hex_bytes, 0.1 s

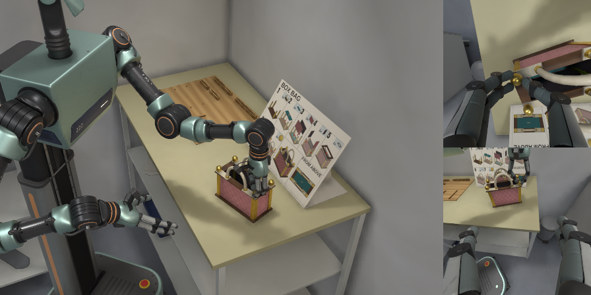R -170 1035 998, 72 50 49, 56 0 -83, 126, tips 0 -75 146, 12 74 147, -12 74 147. L 124 1109 1175, 0 100 0, -37 0 93, 13, tips 0 16 146, 12 -14 147, -12 -12 147. Base. Camera 1251, 1 62 78, 100 -1 0

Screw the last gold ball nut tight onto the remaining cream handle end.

800800800800800800000800800800800800800800800800800800800800800800FFF8007727C88008757D88008487D7800800800
